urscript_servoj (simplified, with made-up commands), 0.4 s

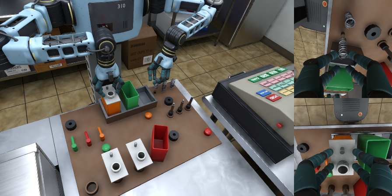R joints 91 45 -88 128 92 -92 -6, 354 -114 152, 0 0 -100, 3 100 0, 40, tips 19 -28 131, 19 28 131, -19 29 131, -19 -29 131. L joints 90 69 -100 140 -97 61 87, 340 119 112, 10 -38 -92, 97 26 0, 18, tips 19 17 131, 19 -17 131, -19 -14 130, -19 14 130. Torso joints 690. Base. Camera 862 -257 703, -55 36 -75, 46 88 9
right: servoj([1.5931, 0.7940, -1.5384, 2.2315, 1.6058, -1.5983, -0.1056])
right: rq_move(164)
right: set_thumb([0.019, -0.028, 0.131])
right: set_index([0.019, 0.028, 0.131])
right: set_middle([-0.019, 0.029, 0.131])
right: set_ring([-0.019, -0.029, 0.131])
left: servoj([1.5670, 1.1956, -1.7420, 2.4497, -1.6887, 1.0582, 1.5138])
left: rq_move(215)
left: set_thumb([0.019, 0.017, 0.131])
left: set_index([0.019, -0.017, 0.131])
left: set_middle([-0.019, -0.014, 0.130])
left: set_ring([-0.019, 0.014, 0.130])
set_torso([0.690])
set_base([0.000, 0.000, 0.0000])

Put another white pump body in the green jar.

right: servoj([1.6475, 0.7921, -1.4780, 2.1245, 1.6881, -1.6655, -0.2035])
right: rq_move(160)
right: set_thumb([0.019, -0.029, 0.131])
right: set_index([0.019, 0.028, 0.130])
right: set_ring([-0.019, -0.030, 0.131])
left: servoj([1.6976, 0.9414, -1.5952, 2.3605, -1.4798, 1.1816, 1.5990])
left: rq_move(251)
left: set_thumb([0.019, 0.013, 0.130])
left: set_index([0.019, -0.011, 0.130])
left: set_middle([-0.019, -0.012, 0.129])
left: set_ring([-0.019, 0.012, 0.129])
